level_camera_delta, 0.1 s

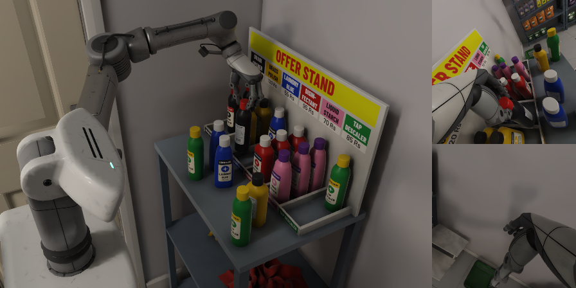R 387 390 167, 0 100 0, 89 0 45, 104, tips 9 -10 133, 25 112 135, 7 113 135, -11 113 131. L 89 609 1081, 0 100 -1, -80 1 60, 22, tips 15 -31 134, 26 -68 135, 6 -70 135, -11 -47 60. Base. Camera 826, 0 58 82, 100 0 0

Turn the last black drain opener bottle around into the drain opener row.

R500500500500500500500 L488497515500462499485t501473490i498513495m500513495r500500500 B500500500
